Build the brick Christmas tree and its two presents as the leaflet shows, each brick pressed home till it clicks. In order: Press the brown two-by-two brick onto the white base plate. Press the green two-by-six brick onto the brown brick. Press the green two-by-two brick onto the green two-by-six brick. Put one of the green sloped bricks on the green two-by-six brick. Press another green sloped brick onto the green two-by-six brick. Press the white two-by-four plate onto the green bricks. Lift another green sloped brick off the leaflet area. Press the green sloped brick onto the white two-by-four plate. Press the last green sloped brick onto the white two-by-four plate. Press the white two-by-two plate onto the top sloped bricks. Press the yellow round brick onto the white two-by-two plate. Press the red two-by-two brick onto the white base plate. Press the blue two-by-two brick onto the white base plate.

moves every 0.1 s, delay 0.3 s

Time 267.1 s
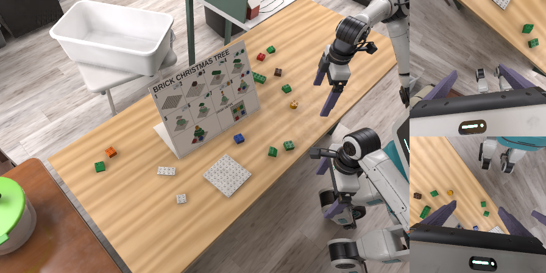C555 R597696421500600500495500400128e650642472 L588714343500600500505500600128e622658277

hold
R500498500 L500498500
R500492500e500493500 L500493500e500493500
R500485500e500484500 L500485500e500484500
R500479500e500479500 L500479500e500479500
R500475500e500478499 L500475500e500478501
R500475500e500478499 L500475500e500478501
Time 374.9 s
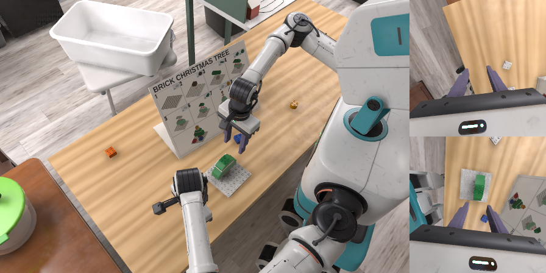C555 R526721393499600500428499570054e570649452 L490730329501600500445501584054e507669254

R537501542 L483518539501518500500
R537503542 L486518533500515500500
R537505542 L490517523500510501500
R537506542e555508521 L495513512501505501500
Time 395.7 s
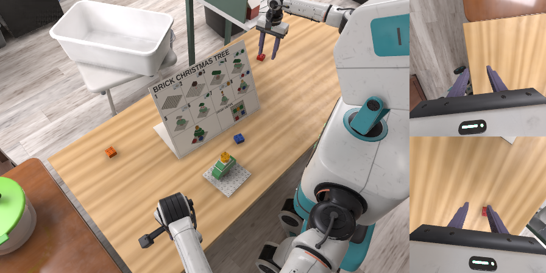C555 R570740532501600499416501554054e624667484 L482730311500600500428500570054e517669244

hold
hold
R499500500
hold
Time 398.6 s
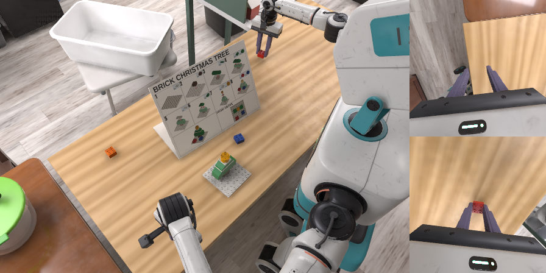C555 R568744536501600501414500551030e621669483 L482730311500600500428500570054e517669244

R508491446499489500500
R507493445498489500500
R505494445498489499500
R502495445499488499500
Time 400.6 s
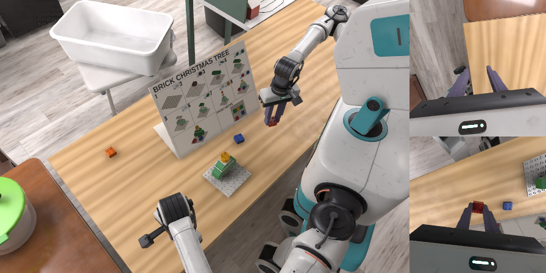C555 R562733423500600501405501470030e609661481 L482730311500600500428500570054e517669244

R473503453499488501500e453500464
R471504454499488500500e458501463
R469506455499489501500
R467507457500489501500
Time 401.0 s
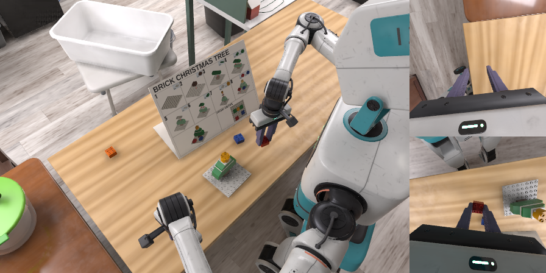C555 R551734402500600501411501454030e584661469 L482730311500600500428500570054e517669244

R466508458500489501500
R465510461499490501500
R465513464499491501500
R472516474499493501500
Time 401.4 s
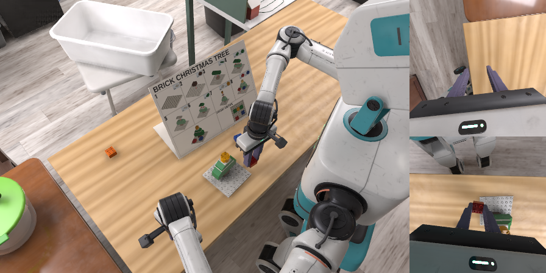C555 R538736382501600501421501439030e566662451 L482730311500600500428500570054e517669244

R483518486500496502500
R492516496500498502500
R497510500
R499506501
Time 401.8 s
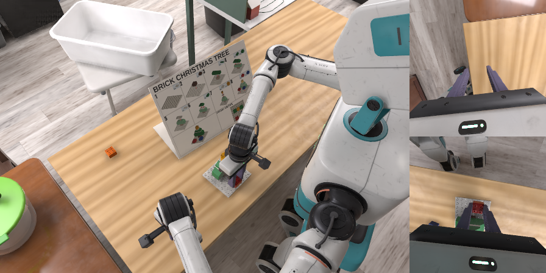C555 R524743366501600500430501428030e557668432 L482730311500600500428500570054e517669244

R500504501
R500502501
hold
hold
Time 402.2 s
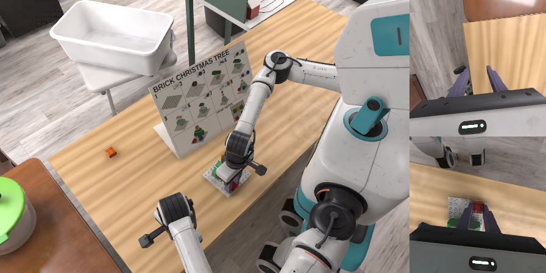C555 R523747365500600500431500428030e556669431 L482730311500600500428500570054e517669244

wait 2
R500500501
R499500502
R499501502
R500502501
R500503500
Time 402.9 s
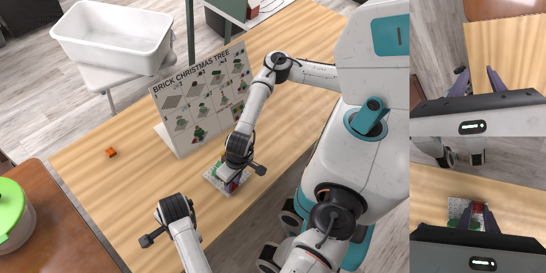C555 R523747365500600500431500428030e557669432 L482730311500600500428500570054e517669244

R500503500
R500505500
R500508500
R500511500
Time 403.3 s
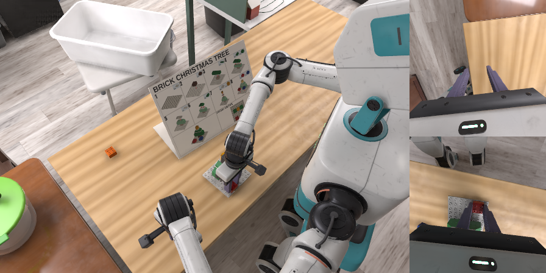C555 R523748366500600500431500428030e557670432 L482730311500600500428500570054e517669244

R500512500500500500500
R500509500
R500506500
R500505500
hold
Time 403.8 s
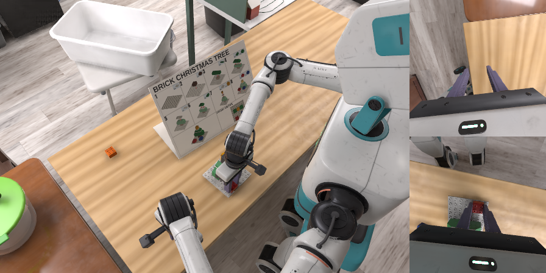C555 R523748366500600500431500428030e557670432 L482730311500600500428500570054e517669244

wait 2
R500502500
R500498500
R500498499
R500499498
R500501498
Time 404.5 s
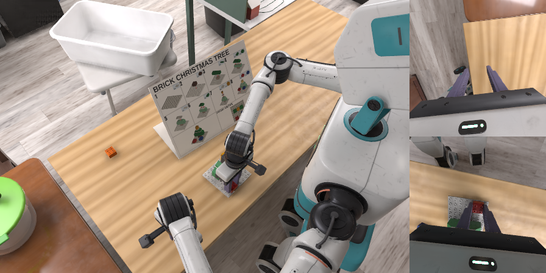C555 R523748366500600500431500428030e557670432 L482730311500600500428500570054e517669244

R500502499
R500503500
R500503500
R500505500
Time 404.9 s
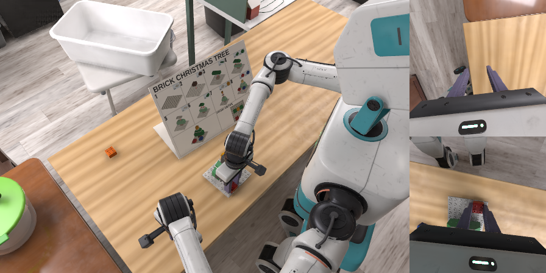C555 R522747365500600500431500428030e556670432 L482730311500600500428500570054e517669244

R500507500
R500509500
R500509500
R500505500
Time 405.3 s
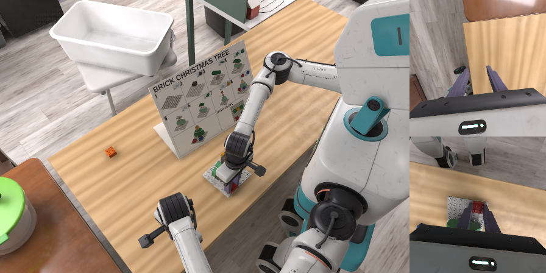C555 R522748365500600500431500428030e556670431 L482730311500600500428500570054e517669244

R500502500
R500501500
hold
hold
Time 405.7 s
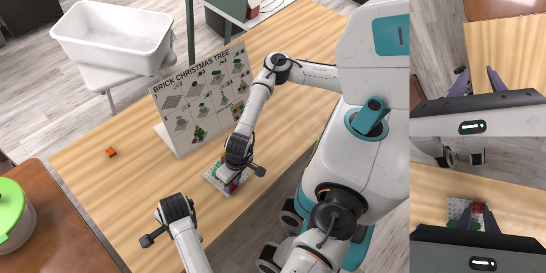C555 R522749365500600500431500428030e556670431 L482730311500600500428500570054e517669244

R500501500500500500524
hold
hold
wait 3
R500493500
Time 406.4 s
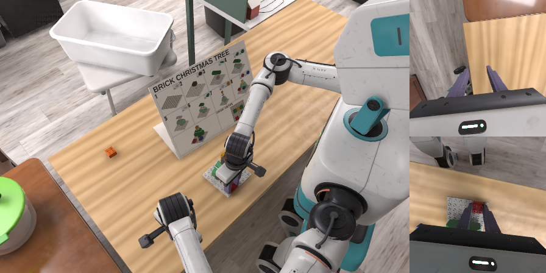C555 R523749365500600500431500428038e556670431 L482730311500600500428500570054e517669244

R500482500
R500468500
R500455500
R500447501
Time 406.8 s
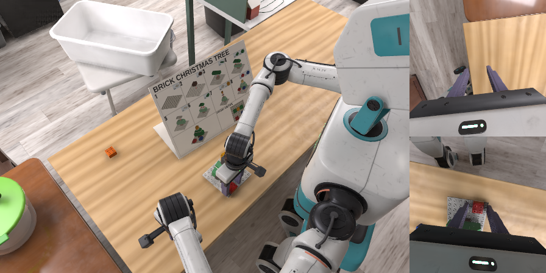C555 R523748365500600500431500428054e556670431 L482730311500600500428500570054e517669244

R501445503
R503453513500503499500
R506468531500506499500
R509486545500508499500
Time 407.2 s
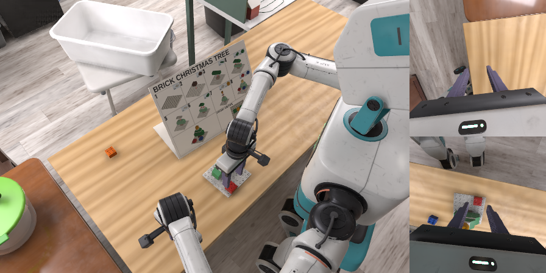C555 R522730365499600500431500428054e557660432 L482730311500600500428500570054e517669244

R510502552500510500500
R510515552500510500500
R510522550500509499500
R509526549500509499500
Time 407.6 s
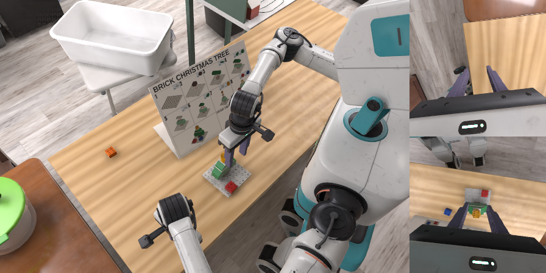C555 R525715377500600500425500433054e563653442 L482730311500600500428500570054e517669244

R509529547501509499500
R509532544501508499500
R508535540500508500500
R506533532500506500500
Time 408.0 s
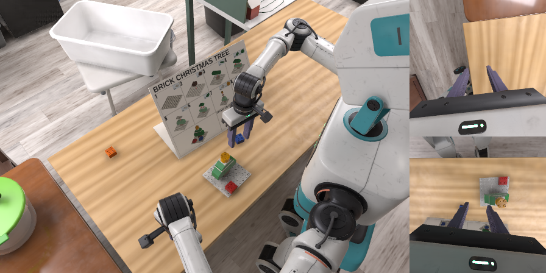C555 R529724399500600499417499445054e574659460 L482730311500600500428500570054e517669244

R504527520501504500500
R501518509
R500508503
R500501501
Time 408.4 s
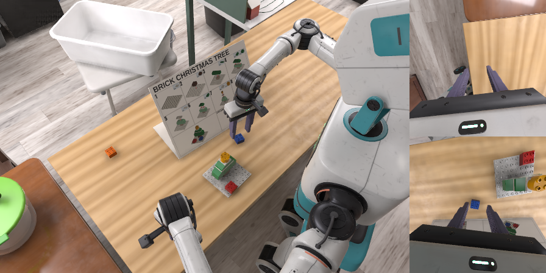C555 R533739417500600499411500455054e586668471 L482730311500600500428500570054e517669244

hold
hold
hold
R500506499
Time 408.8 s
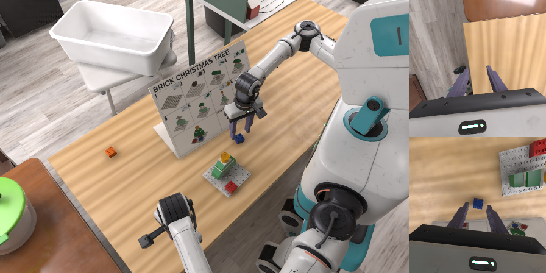C555 R533743419500600500410500456054e587669471 L482730311500600500428500570054e517669244

R500512499
R500515500e500504500
R500514500
R501512500
R500508500
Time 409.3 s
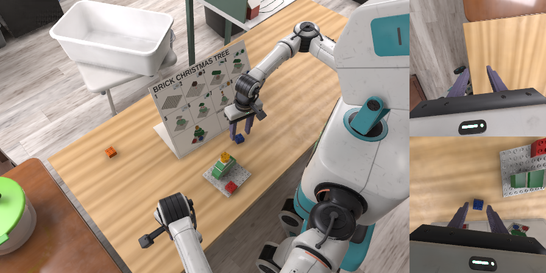C555 R533746419500600500410500456054e586671471 L482730311500600500428500570054e517669244

hold
R500501500
hold
hold
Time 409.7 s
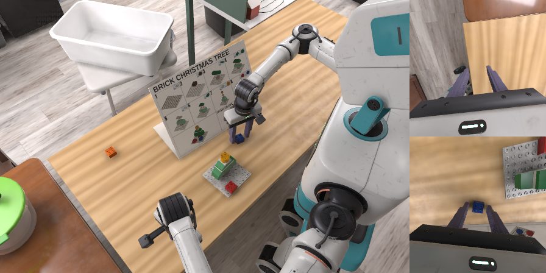C555 R533750419500600500410500456054e586672470 L482730311500600500428500570054e517669244

R500500500500500500460
R500500500500500500460
R500500500500500500460
hold
R500500500500500500460
R500500500500500500490
R500498499500500500490
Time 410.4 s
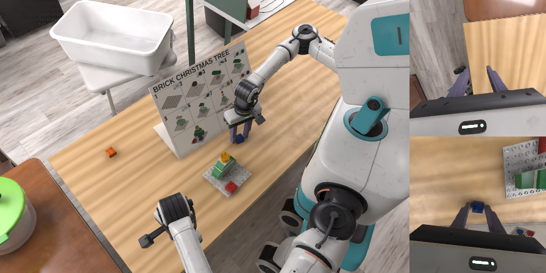C555 R533750419500600500410500456036e586672470 L482730311500600500428500570054e517669244

R500491497500499500490
R500481492500498500500
R499469483500496500500
R498461473500493500500
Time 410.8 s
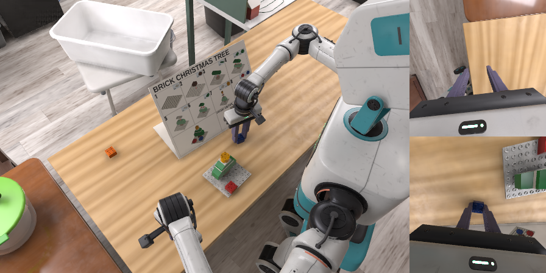C555 R533750418500600500410500456030e586672470 L482730311500600500428500570054e517669244

R498458466500491500500
R498459463500491499500
R498461461499490499500
R497464459499489500500
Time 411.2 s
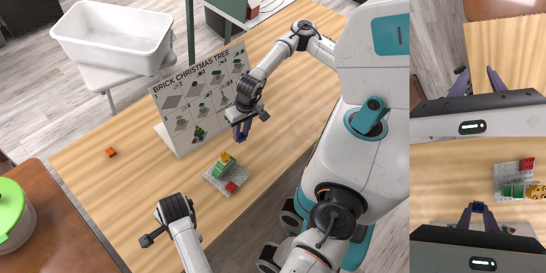C555 R532736410500600500414500449030e582666468 L482730311500600500428500570054e517669244

R497472455500488500500
R497485454500488500500
R498514466500492500500
R499541482499496500500e491516490
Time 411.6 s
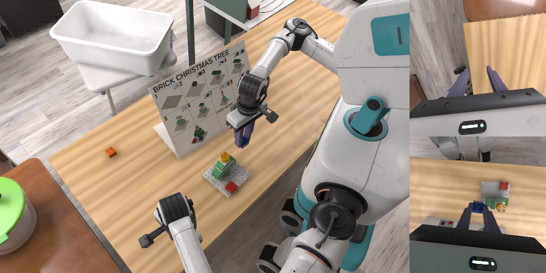C555 R531718390500600500425500434030e570656454 L482730311500600500428500570054e517669244

R499553494e497524500
R499553499 Le499499500
R500543500500500501500
R500532500
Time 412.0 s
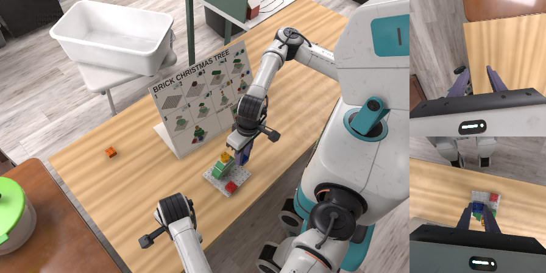C555 R531728380501600500431501428030e564658447 L482730311500600500428500570054e517669244

R500519500
R500509501
R500504501
R500503500
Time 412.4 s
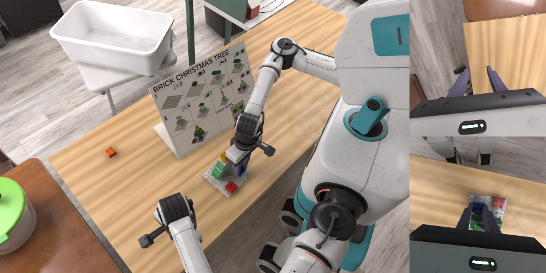C555 R531745380500600500431500428030e563668447 L482730311500600500428500570054e517669244

hold
hold
hold
hold
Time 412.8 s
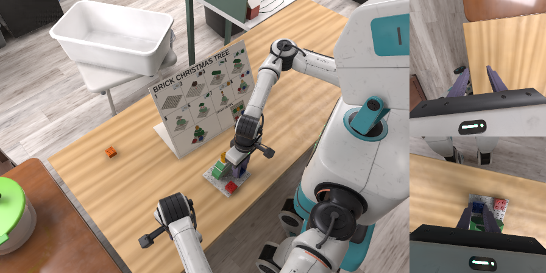C555 R531747380500600500431500428030e564669447 L482730311500600500428500570054e517669244

hold
R500501500
R500502501
R500503501
R500503500
R500505500
R500507500
R500510500
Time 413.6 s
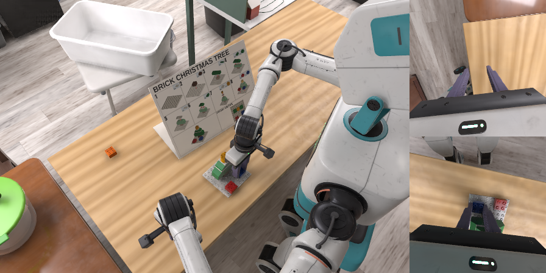C555 R531748380500600500431500428030e564670447 L482730311500600500428500570054e517669244

R500512500
R500509500
R500506500
R500505500
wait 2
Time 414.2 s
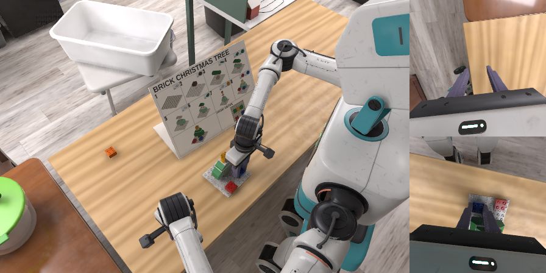C555 R531748380500600500431500428030e564670447 L482730311500600500428500570054e517669244

hold
R500501500
R500498500
R500497499
R500498499
R500501499
R500502500
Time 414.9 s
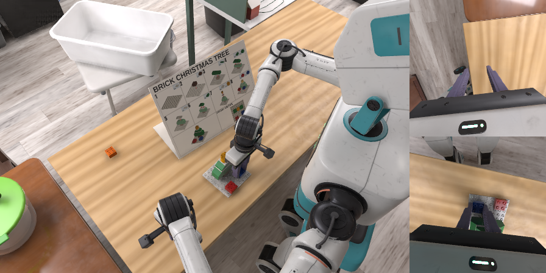C555 R531748380500600500431500428030e564670447 L482730311500600500428500570054e517669244

R500503500
R500503500
R500505500
R500506500
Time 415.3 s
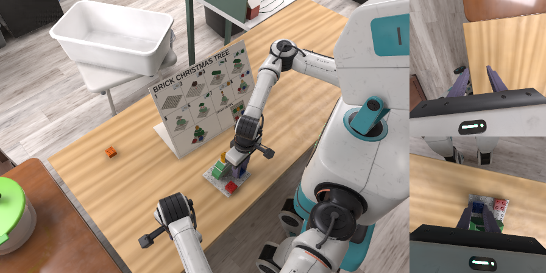C555 R531748380500600500431500428030e563670446 L482730311500600500428500570054e517669244

R500509500
R500510500
R500505500
R500501500
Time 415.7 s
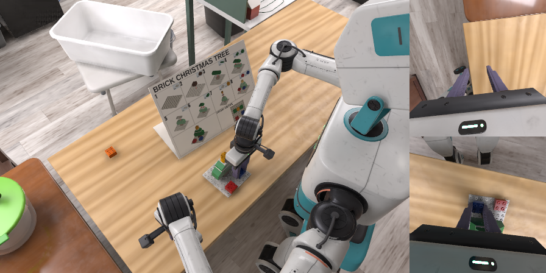C555 R531748380500600500431500428030e563670446 L482730311500600500428500570054e517669244

hold
hold
R500500500500500500524
hold
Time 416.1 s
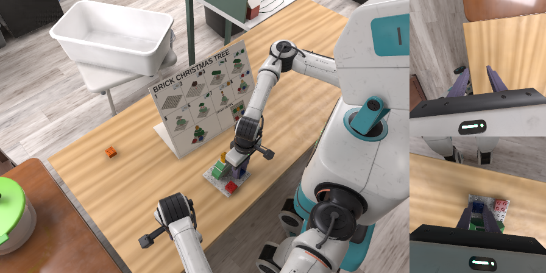C555 R531749380500600500431500428030e563670446 L482730311500600500428500570054e517669244

hold
hold
hold
hold
R500499500
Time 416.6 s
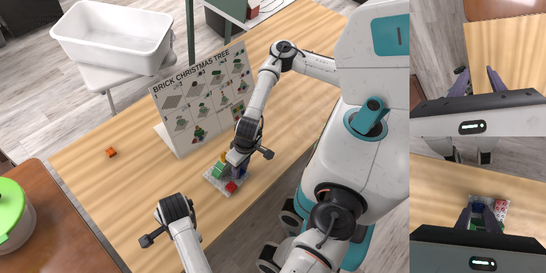C555 R531749380500600500431500428047e563670446 L482730311500600500428500570054e517669244

R500492500
R500482499
R500471494
R500463487
R499459480
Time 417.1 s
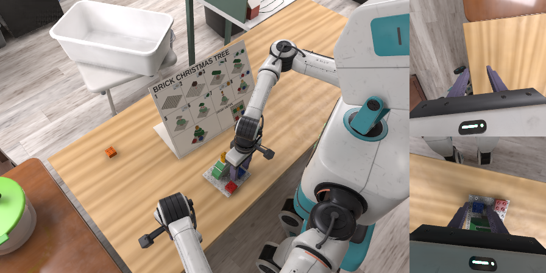C555 R531748380500600500431500428054e563670446 L482730311500600500428500570054e517669244

R498458476
R499461474
R499466475
R499478479
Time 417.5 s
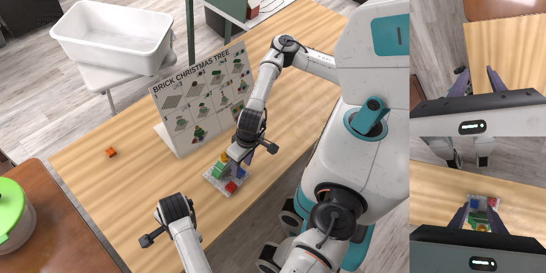C555 R530732375500600500431500428054e562662443 L482730311500600500428500570054e517669244

R500490485
R500497492
hold
hold
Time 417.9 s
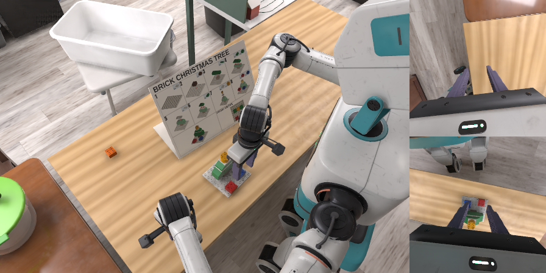C555 R530718364500600501431500428054e558655433 L482730311500600500428500570054e517669244

hold
hold
hold
hold
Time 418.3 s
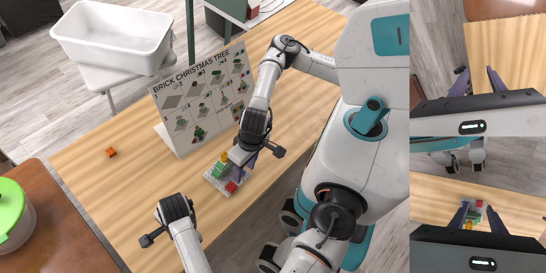C555 R530717362500600500431500428054e558654432 L482730311500600500428500570054e517669244

hold
hold
hold
hold
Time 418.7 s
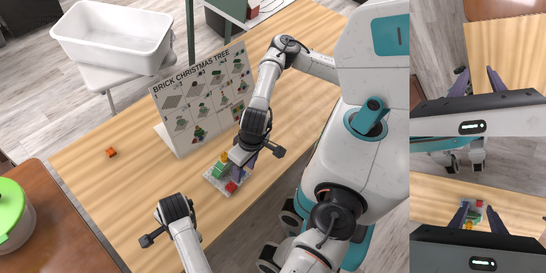C555 R530717362500600500431500428054e558654432 L482730311500600500428500570054e517669244

hold
hold
hold
hold
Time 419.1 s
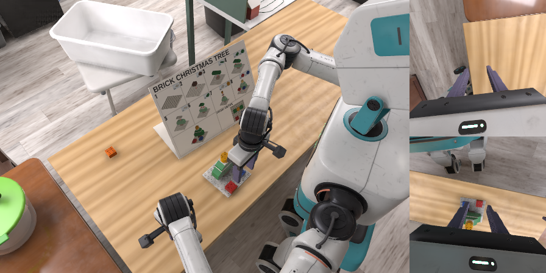C555 R530717362500600500431500428054e558654432 L482730311500600500428500570054e517669244

done
